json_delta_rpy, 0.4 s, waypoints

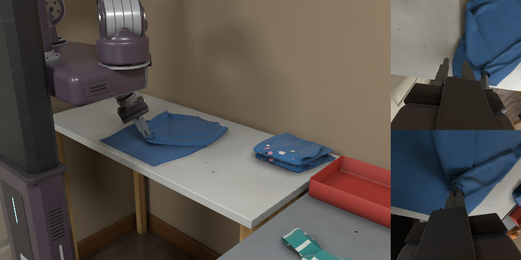R 283 1 46, 33 -27 -91, 72 -55 42, 4. L 403 168 163, 0 0 -100, -1 -100 0, 34. Base. Camera -602 -1049 624, 68 63 -38, 68 -73 0

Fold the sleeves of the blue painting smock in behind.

{"right": {"position": {"x": -6.6, "y": -1.3, "z": -10.5}, "rotation": {"roll": 0.1, "pitch": 0.1, "yaw": 1.6}, "grip": 0.05}, "left": {"position": {"x": 0.3, "y": -0.7, "z": 0.0}, "rotation": {"roll": 0.3, "pitch": 0.0, "yaw": -0.2}}, "base": {"forward": 0.1, "left": -0.6, "turn_left": 0.0}}
